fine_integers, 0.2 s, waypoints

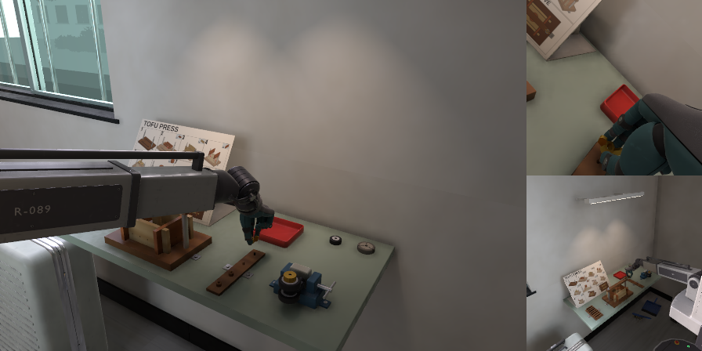R 768 -26 59, 0 1 -100, 95 30 0, 9, tips 15 35 122, 24 59 122, 6 58 122, -8 29 69, -17 30 59. Base. Camera 55 -609 597, 74 57 -36, 61 -79 2
76793,-2649,5880,-18584,-25264,-56,924,1476,3451,12177,2370,5948,12228,642,5801,12234,-801,2873,6873,-1656,2979,5931,0,0,0

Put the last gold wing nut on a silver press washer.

76527,1347,10286,-17581,-25979,-51,0,1590,4280,11876,2332,5499,12137,642,5566,12125,-805,2802,6561,-1643,3082,5883,-1,2,-1
